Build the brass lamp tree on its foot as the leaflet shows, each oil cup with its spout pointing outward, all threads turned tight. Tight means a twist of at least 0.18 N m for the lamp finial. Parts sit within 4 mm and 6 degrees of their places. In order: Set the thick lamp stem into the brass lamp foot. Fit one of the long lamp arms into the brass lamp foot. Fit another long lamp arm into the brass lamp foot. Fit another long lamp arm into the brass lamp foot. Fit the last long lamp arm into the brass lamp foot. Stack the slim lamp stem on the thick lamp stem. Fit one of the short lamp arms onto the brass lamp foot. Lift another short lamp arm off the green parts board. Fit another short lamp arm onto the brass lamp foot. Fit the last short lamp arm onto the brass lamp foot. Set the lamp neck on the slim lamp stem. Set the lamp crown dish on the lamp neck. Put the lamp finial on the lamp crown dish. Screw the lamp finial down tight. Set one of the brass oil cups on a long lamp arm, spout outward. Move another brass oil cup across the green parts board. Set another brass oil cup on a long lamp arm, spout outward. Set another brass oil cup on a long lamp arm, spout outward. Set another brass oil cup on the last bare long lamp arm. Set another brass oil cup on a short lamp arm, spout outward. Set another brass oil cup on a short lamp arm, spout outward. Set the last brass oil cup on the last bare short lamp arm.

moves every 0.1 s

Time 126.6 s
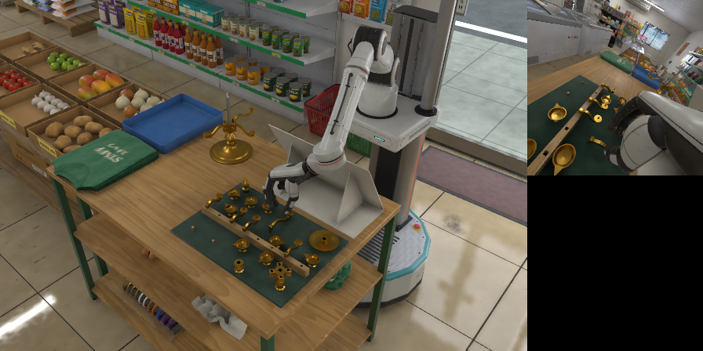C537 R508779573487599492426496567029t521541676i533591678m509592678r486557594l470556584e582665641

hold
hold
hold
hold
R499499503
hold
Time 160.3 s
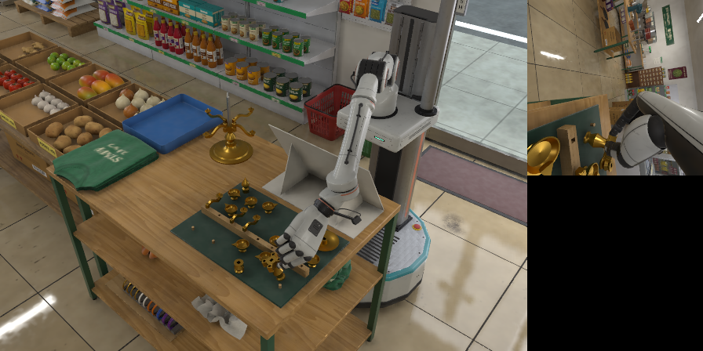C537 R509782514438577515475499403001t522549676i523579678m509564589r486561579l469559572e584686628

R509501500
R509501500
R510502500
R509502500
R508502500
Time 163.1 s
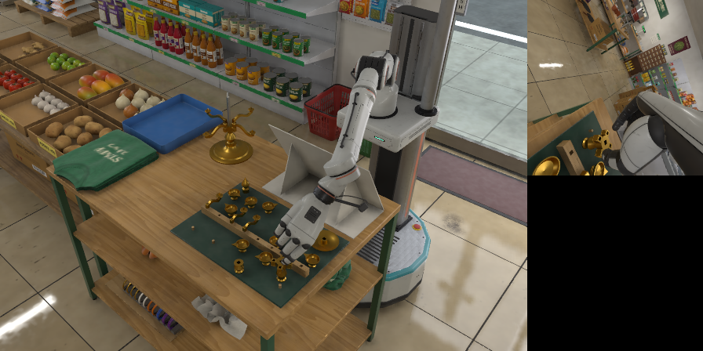C537 R513772514463591517454498411028t521532677i522601678m509562605r486557593l469555585e584684629

R488488509487521478500
R487487510484521479500r500500501
R487488511483520481500
R487490512483520483500
R488493512484518486500
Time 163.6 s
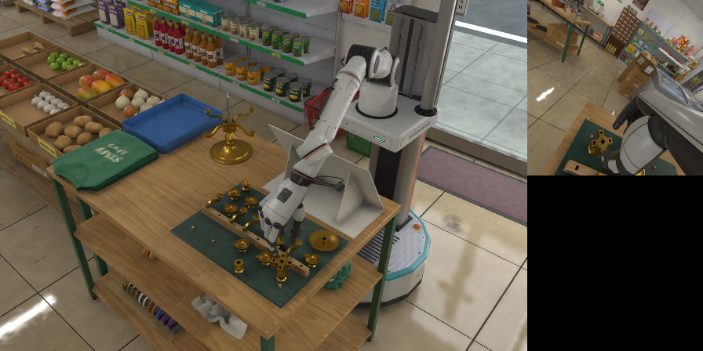C537 R509768518501600494423497437031t521530677i522603678m509562605r486557594l469555585e577677635

R490497510487514490500
R493500508490510493500
R496506504494506496500
R498509502497503498500
R500507501499502499500
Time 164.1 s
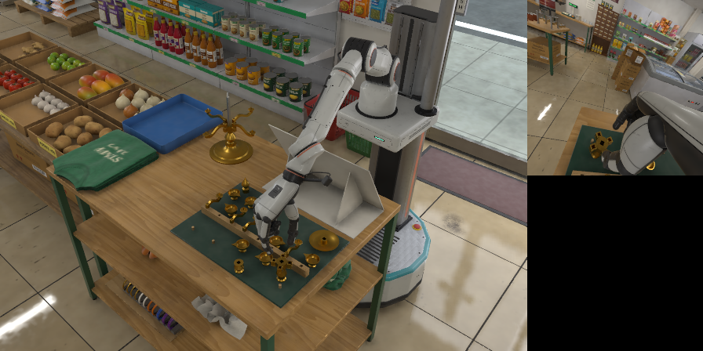C537 R506770519509597480414497449031t521530677i522603678m509562605r486557594l469555585e574673639

hold
hold
hold
R501508499500499501500t501503500i500497500
R502518496t501504500r500500499
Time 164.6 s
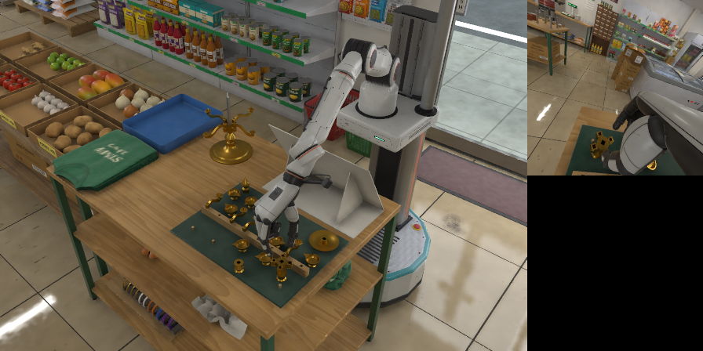C537 R507773519509598480414497448029t521531677i522602678m509562605r486557594l469555585e574674638

R502524495t501510498i501491498m500500497r500500497l501501497
R502524496t500502500i500498500m499500500r499500500l501500500
R502518497t499499500m499500501r500500501
R502512499t499498501i499502501r500500502
R501505500t499503500i499496500m500500501
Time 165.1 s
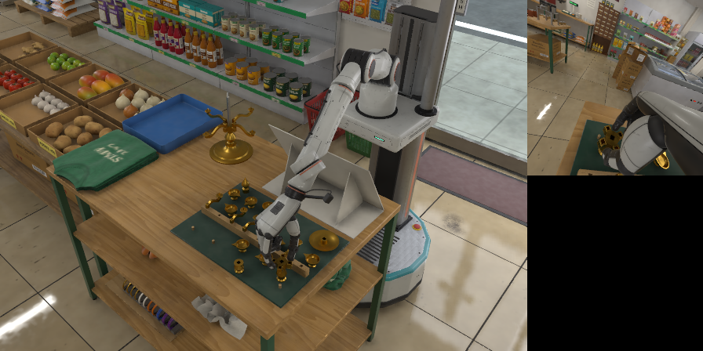C537 R508783516509598480415497448024t521535676i522599678m508562605r486557594l470555584e574681635

R500502501t500504500
Rt500505500i500495500
Rt500504500i500495500
Ri500495500
Rt500504500i500495500
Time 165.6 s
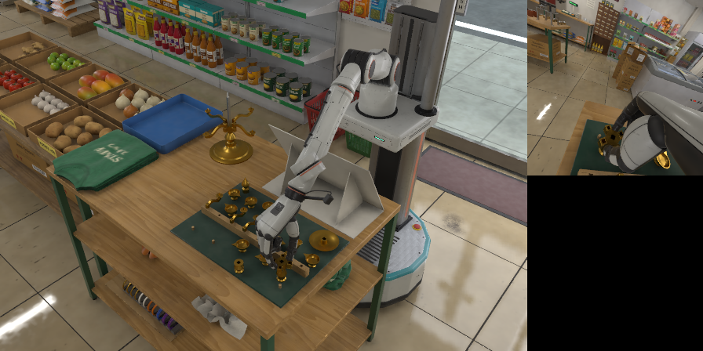C537 R508783516509597479414497448015t521541677i522593678m509562605r486557594l470555585e573681635

Rt500499500i500499500
Rt501506499i501492498m500500499r500500498l500500499
Rt501514496i502485495m500500496r500500496l500500496
Rt502520495i503480494m500500495r500500496l501500496
Rm500500495r500500496l501501496
Rt502519495m500500495r500500496l501501496
Rm500500496r500500496
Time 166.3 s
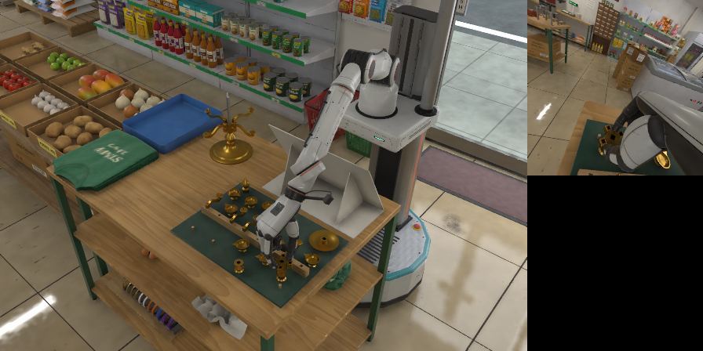C537 R508784516509597479414497448012t522542676i522591678m509562599r486557588l470556579e573681635

Rm500500496r500501496l500501497
Ri502481494m500500496r500501496l500501497
R500498501
Rm500500496r499501496l500501497
hold
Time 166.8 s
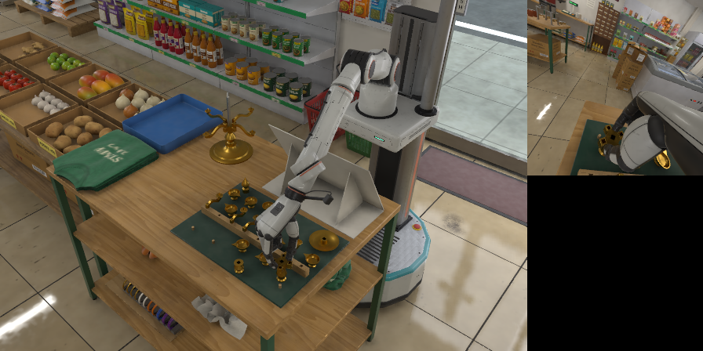C537 R508784516509598480414497448012t521542676i521591678m509562593r486558583l470558575e573681635

R500498501m500501497r499502498l500501498
hold
R500495501m500502498r500502499l500501499
R500490501
R500484501r500502499
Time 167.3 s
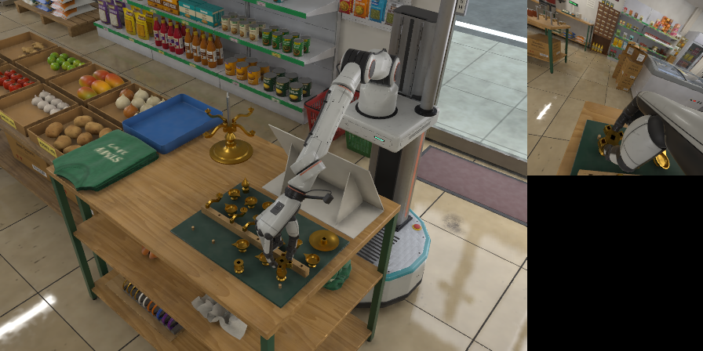C537 R508782516509598480414497448014t521542676i521591678m509564589r486560580l469559572e574681635

R500480501
R499475505
R498468510500499500500
R495465519
R492468530
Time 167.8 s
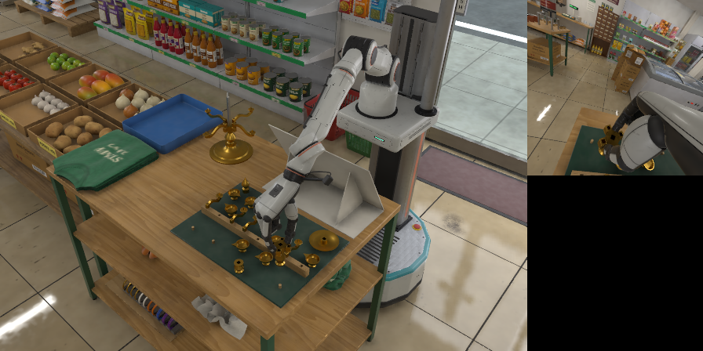C537 R506768521508597479415496448014t521542676i521591678m509564589r486561580l469559572e575672640

R489473542500499500500
R486476552500498500500
R485476558501498499500
R484477558501497499500
R484477558501497499500
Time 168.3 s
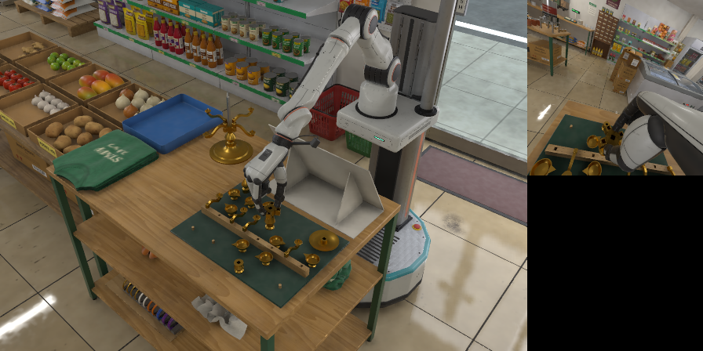C537 R499756549508597479417495445014t521542676i521591678m509564589r486561580l469559572e576653658

R484477559501497499500
R484476559501497499500
R484476558501496499500
R484477558501496499500
R484477558501497499500
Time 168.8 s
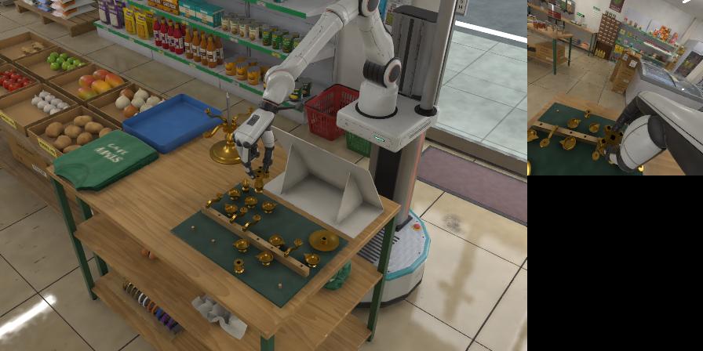C537 R491744581510597480420496440014t521542676i521591678m509564589r486561580l469559572e579641677

R484476559501497499500
R484476558501496499500
R484477559501496499500
R484477558500497499500
R484477558501497499500
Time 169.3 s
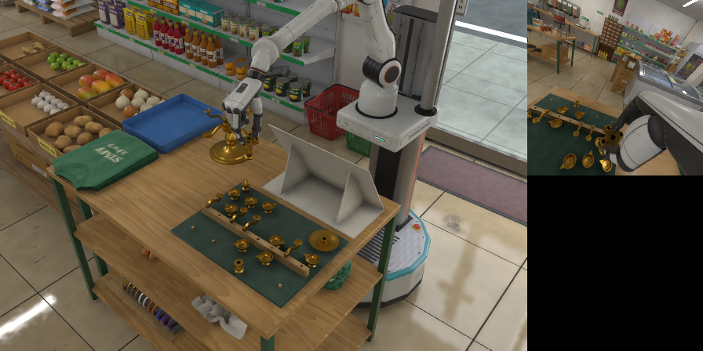C537 R482732612511597480423496436014t521542676i521591678m509564589r486561580l469559572e584635691

R484476559501496499500
R485477557501496499500
R484477557501497499500t501519494
R484477557501497499500
R484476558501496499500
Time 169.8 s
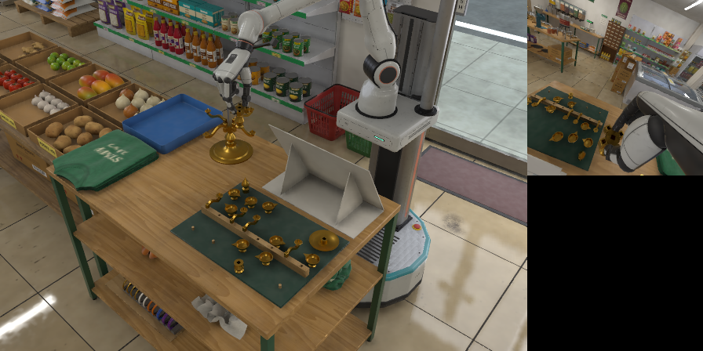C537 R474720643513597481427496431013t521543676i521591678m509564589r486561580l469559572e585633700

R485476559501496499500
R485476559501497499500
R484477558501497499500
R484477557500497499500
R485479555500498499500
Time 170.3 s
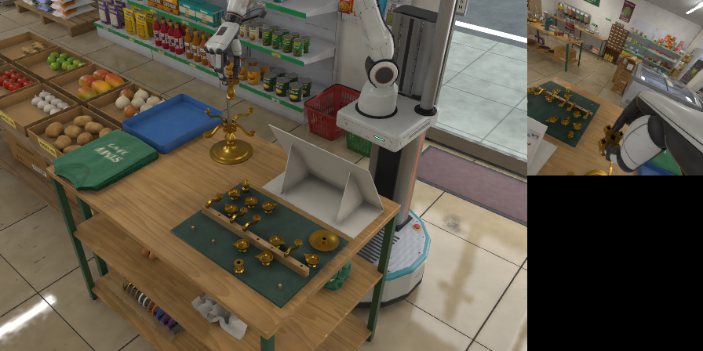C537 R466709674514597482431496427013t521543676i521591678m509564589r486561580l469559572e580635707

R487482551501498499500
R490491542
R492503533
R494513522
R498518510
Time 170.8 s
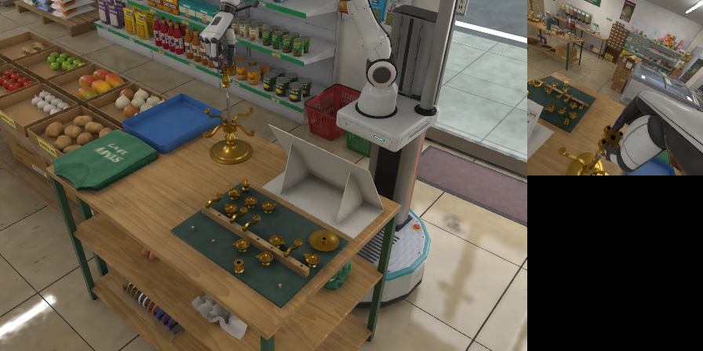C537 R461709693515597483432497426013t520543676i521591678m509564589r486561580l469559572e572639713

R500515503
hold
R501498500
hold
hold
hold
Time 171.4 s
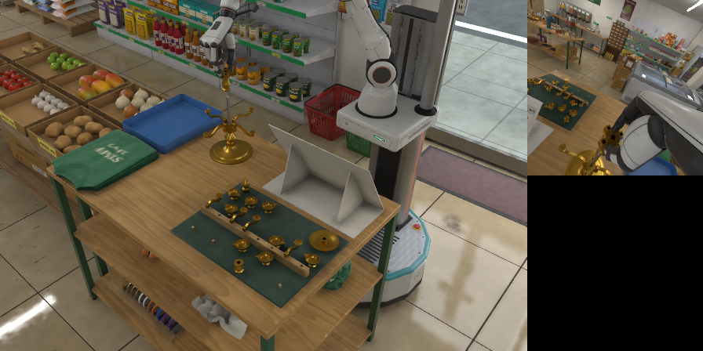C537 R461713693515597483432498426013t520543676i521591678m509564589r486561580l469559572e571639713

hold
R503498499
hold
hold
hold
R502498499
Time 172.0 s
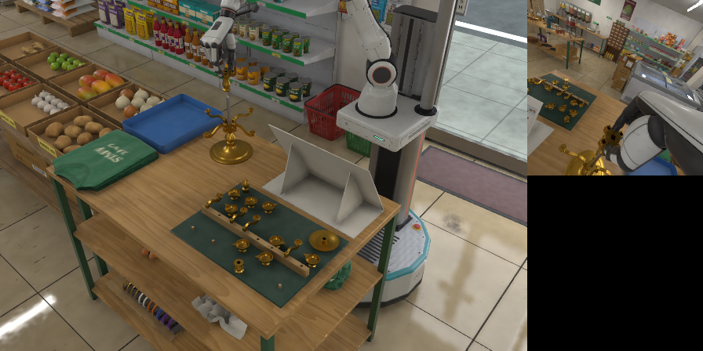C537 R461713693515597483432498426013t520543676i521591678m509564589r486561580l469559572e571639713

R503500500500501500500
R503502500500502499500
R502502500
R502502500
R502503500
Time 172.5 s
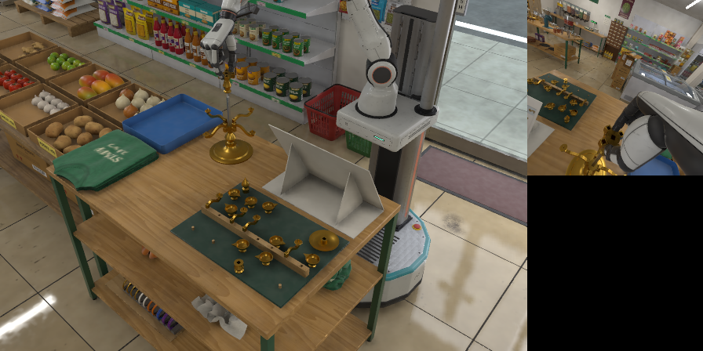C537 R462715693516597483431498428013t520543676i521591678m509564589r486561580l469559572e572639713

R501503500
R501503500
R502503500
R502503500t503519495
R502502500
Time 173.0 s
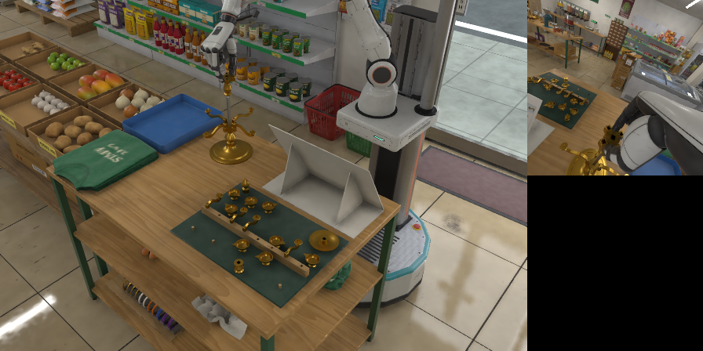C537 R462718693516597483431499428013t520543676i521591678m509564589r486561580l469559572e571639713

R501502500
R500502500500500500500
R498502500500500498500
R496501500500500496500
R496500500500500496500
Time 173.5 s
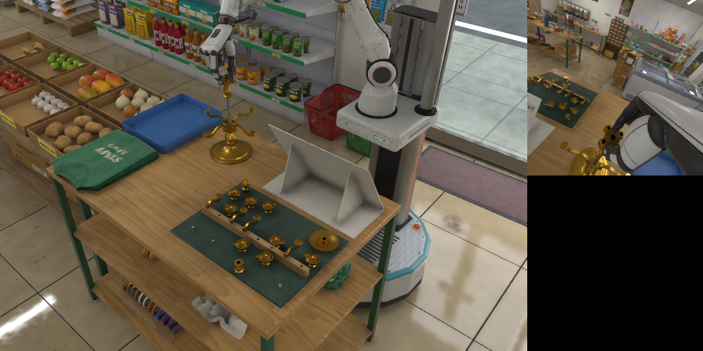C537 R461720693519597483431501428013t521542676i521591678m509564589r486561580l469559572e568641714

R498500499500500496500
R499500499500500496500
R498500499500500496500
R500500499500500497500
R502499500500500500500
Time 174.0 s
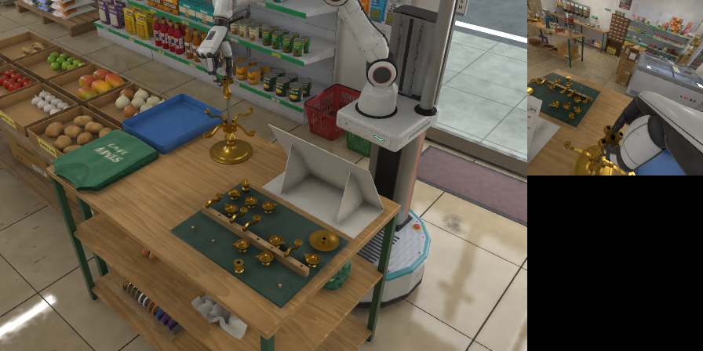C537 R459721693527595483431506428013t521542676i521591678m509564589r486561580l469559572e563644714

R505496500500500504500
R508496500500500506500
R509497500500500507500
R508498501499500507500
R505498501499500505500
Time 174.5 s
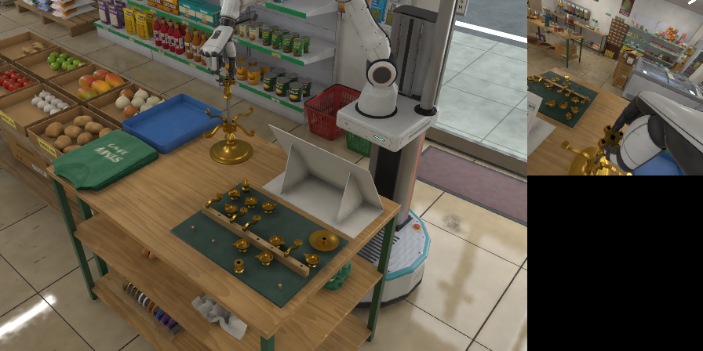C537 R462721693517597483431499427013t521542676i521591678m509564589r486561580l469559572e570640713

hold
R501498500
hold
hold
hold
R501505500
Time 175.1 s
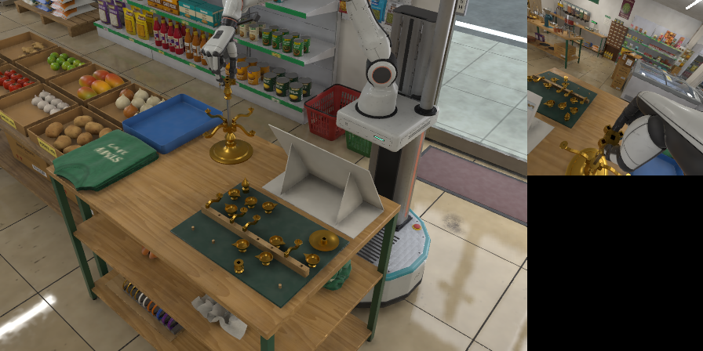C537 R462721693515597482431498427013t521542676i521591678m509564589r486561580l469559572e571639713

R501514500
R501527500
R501536500
R501542500
R501541500
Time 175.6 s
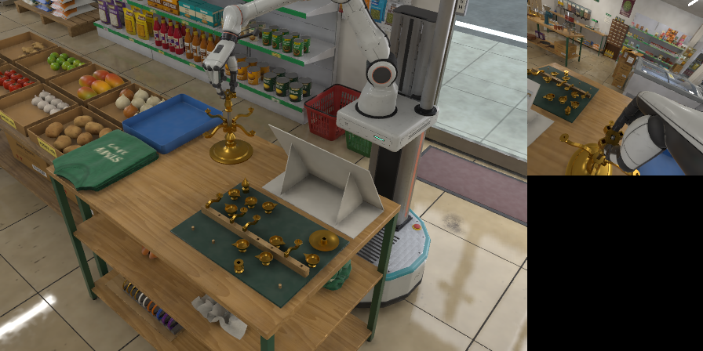C537 R462738693516597482431498427013t521542676i521591678m509564589r486561580l469559572e567642714

R501536500500500500500
R501528500
R502518500500500500500
R502508500
R501501500
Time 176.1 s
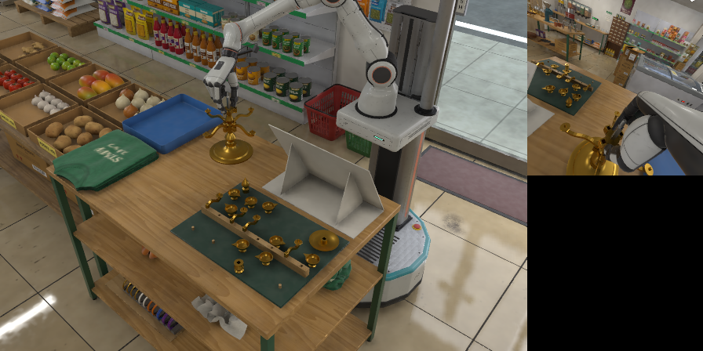C537 R462752693517597482432498427013t521542676i521591678m509564589r486561580l469559572e561645715

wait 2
R501500500t501510498i501491498
Rt499500500i500499500
Rt500499500i500501500
Rt500499500i500502500
Rt500498500i500502500
Rt500498500i500502500
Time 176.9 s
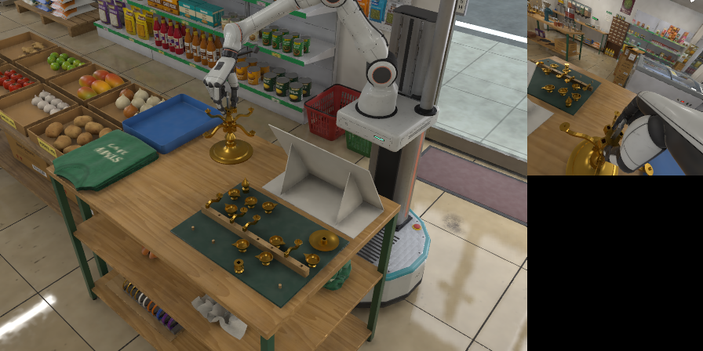C537 R462753693516597482432498427018t521540677i521594678m509564589r486561580l469559572e561645715

Rt500492500i500506500m500498506r500497504l501498504
Rt500494500m500499506r500496505l500498504
Rm500498511r500497509l501497508
Rm500499509r500500506l500499505
R502493499m499501506r500500504l501500505
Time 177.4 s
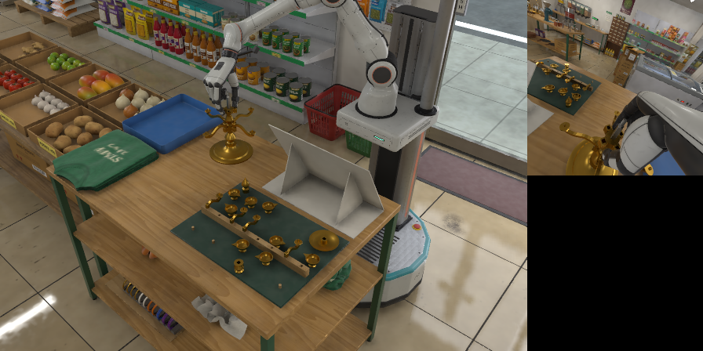C537 R462752693517597482432498427026t521534677i521600678m509561601r486558589l469556580e561645715

R502484499m500500503r500500503l501500502
R502476498m500500503r500500503l501500502
R502475497500501500500m500500503r500500503l500500502
R502477495m500500503r500500503l500500502
R503481493500502499500
